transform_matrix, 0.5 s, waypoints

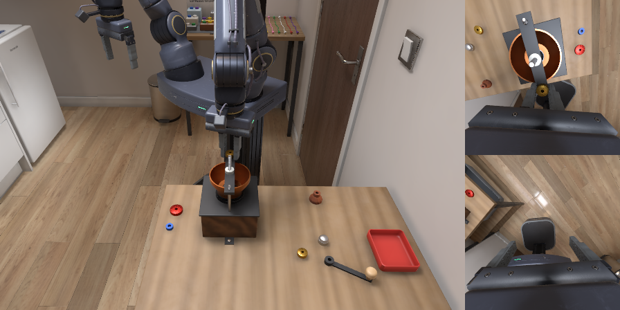R 367 -87 1129, 0 0 -100, 0 -100 0, 110. L 400 365 999, 0 0 -100, 33 -94 0, 24. Base. Camera 924 778 1500, -63 -49 -61, -61 79 0
right matrix: 1.000 -0.001 -0.001 0.367 -0.001 -1.000 0.001 -0.087 -0.001 -0.001 -1.000 1.129; gripper: 0.110
left matrix: 0.945 0.327 0.003 0.400 0.327 -0.945 0.001 0.365 0.003 0.000 -1.000 0.999; gripper: 0.024
base: 0.000 0.000 0.000

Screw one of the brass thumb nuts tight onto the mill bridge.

right matrix: 1.000 -0.001 0.000 0.367 -0.001 -1.000 0.001 -0.088 0.000 -0.001 -1.000 1.129
left matrix: 0.819 -0.574 0.002 0.401 -0.574 -0.819 0.000 0.365 0.001 -0.001 -1.000 0.999; gripper: 0.014
